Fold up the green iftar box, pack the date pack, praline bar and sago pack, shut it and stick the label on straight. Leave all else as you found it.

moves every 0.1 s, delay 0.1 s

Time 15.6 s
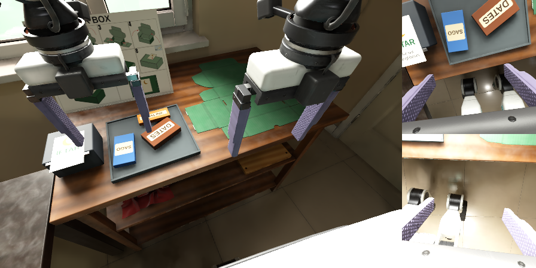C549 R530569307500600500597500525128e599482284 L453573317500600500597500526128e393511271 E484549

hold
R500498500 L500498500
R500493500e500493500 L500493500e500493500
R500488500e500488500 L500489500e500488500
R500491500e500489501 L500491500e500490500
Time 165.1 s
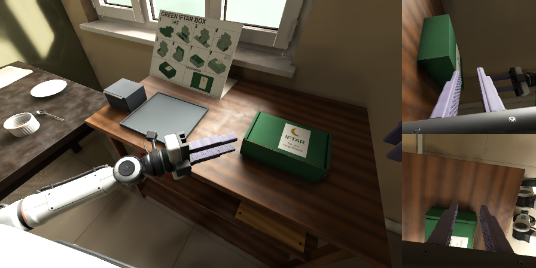C546 R602576313499600500450500413040e621512240 L521590332595500531499400500030e391591275 E517547

R500500500
hold
hold
hold
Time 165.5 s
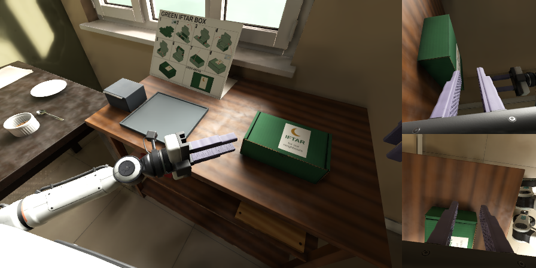C546 R602576313500600500450500413040e621512240 L521590332595500531500400500030e391591275 E517547

hold
hold
hold
hold
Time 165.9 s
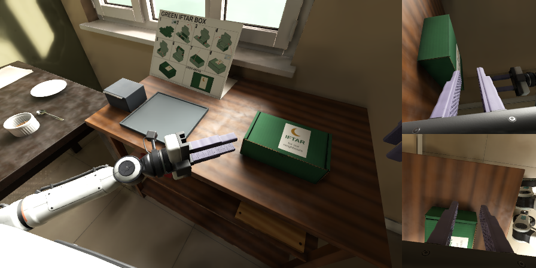C546 R602576313500600500450500413040e621512240 L521590332595500531500400500030e391591275 E517547

done
